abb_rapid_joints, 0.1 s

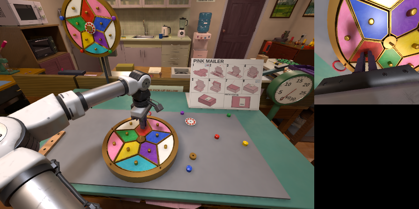R joints -70 110 84 109 69 89 -114, 685 99 922, 0 0 -100, -96 27 0, 9. Torso joints 532. Base. Head 4 35. Camera 258 6 1341, 82 6 -57, 7 -100 0
MoveAbsJ [-70.1,110.3,84.2,109.1,69.0,88.5,-114.0], vmax, fine, tool0;
g_MoveTo 9.2;
Set_torso [532.4];
Set_base [0.0,0.0,0.0];
Set_head [4.0,34.9];

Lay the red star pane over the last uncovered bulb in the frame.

MoveAbsJ [-70.1,110.2,84.3,109.2,69.1,88.4,-114.1], vmax, fine, tool0;
g_MoveTo 24.2;
